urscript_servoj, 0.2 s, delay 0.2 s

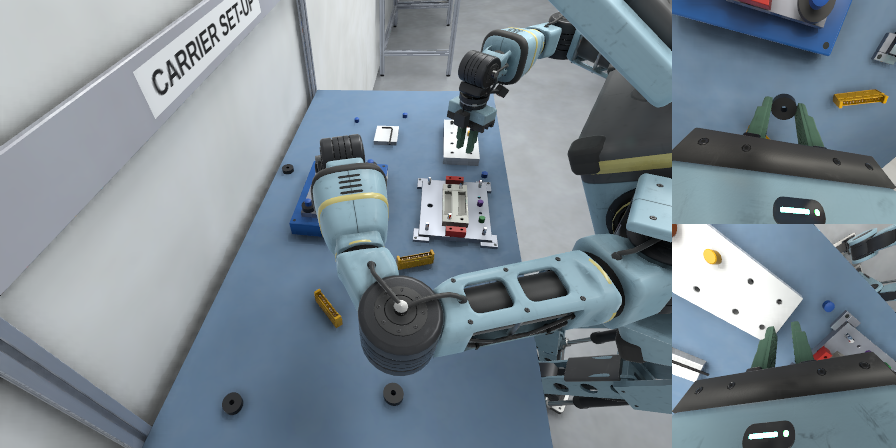R joints 119 42 -89 115 -89 91 1, 453 -166 63, 0 0 -100, -95 31 0, 21. L joints 115 52 -80 101 89 -97 -18, 521 287 84, 0 0 -100, -91 -40 0, 33. Torso joints 382. Base. Camera 195 707 670, 46 -53 -71, -81 -58 -9
servoj([2.0767, 0.7308, -1.5472, 2.0117, -1.5566, 1.5926, 0.0228]) # right
rq_move(206) # right
servoj([2.0126, 0.9063, -1.4011, 1.7594, 1.5554, -1.6963, -0.3058]) # left
rq_move(179) # left
set_torso([0.382])
set_base([0.000, 0.000, 0.0000])

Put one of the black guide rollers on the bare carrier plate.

servoj([2.0666, 0.8590, -1.5463, 1.8311, -1.5722, 1.5949, -0.7954]) # right
servoj([2.0100, 0.7587, -1.3881, 1.8987, 1.5712, -1.7168, -0.0190]) # left
rq_move(202) # left
